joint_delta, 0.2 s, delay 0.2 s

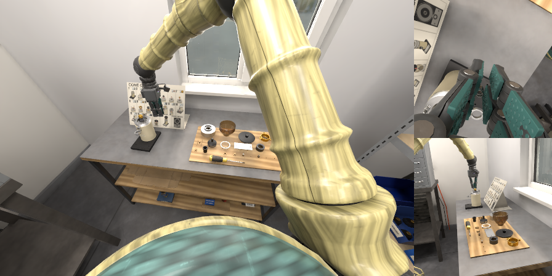R joints 133 -2 33 82 -26 -58 143, 808 71 237, 0 -1 -100, -97 23 0, 11. Torso joints 614. Camera 129 -21 665, 69 -18 -70, -26 -97 0

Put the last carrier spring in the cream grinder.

R443435510380519463521498
